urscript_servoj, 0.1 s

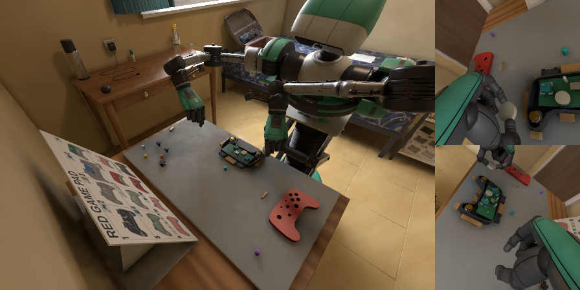R joints 98 76 -71 100 120 -79 -56, 501 -288 116, 0 0 -100, 18 98 0, 13, tips 15 27 124, 15 67 126, 7 44 74, -10 40 66, -22 39 60. L joints 131 12 -106 120 81 -96 137, 417 -12 68, 0 0 -100, -85 -53 0, 15, tips 17 -26 106, 17 -67 108, 6 -43 69, -10 -41 61, -21 -40 56. Torso joints 132. Base. Camera 913 213 564, -54 -52 -67, -68 73 -2
servoj([1.7057, 1.3186, -1.2457, 1.7413, 2.0952, -1.3818, -0.9757]) # right
rq_move(220) # right
set_thumb([0.015, 0.027, 0.124]) # right
set_index([0.015, 0.067, 0.126]) # right
set_middle([0.007, 0.044, 0.074]) # right
set_ring([-0.010, 0.040, 0.066]) # right
set_little([-0.022, 0.039, 0.060]) # right
servoj([2.2932, 0.2088, -1.8557, 2.1012, 1.4178, -1.6761, 2.3916]) # left
rq_move(216) # left
set_thumb([0.017, -0.026, 0.106]) # left
set_index([0.017, -0.067, 0.108]) # left
set_middle([0.006, -0.043, 0.069]) # left
set_ring([-0.010, -0.041, 0.061]) # left
set_little([-0.021, -0.040, 0.056]) # left
set_torso([0.132])
set_base([0.000, 0.000, 0.0000])

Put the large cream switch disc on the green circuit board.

servoj([1.7096, 1.3208, -1.2425, 1.7440, 2.0968, -1.3848, -0.9731]) # right
set_thumb([0.015, 0.028, 0.124]) # right
set_little([-0.021, 0.040, 0.059]) # right
servoj([2.2571, 0.1248, -1.8175, 1.9830, 1.3486, -1.6320, 2.2202]) # left
rq_move(223) # left
set_thumb([0.017, -0.027, 0.105]) # left
set_index([0.017, -0.064, 0.107]) # left
set_torso([0.131])
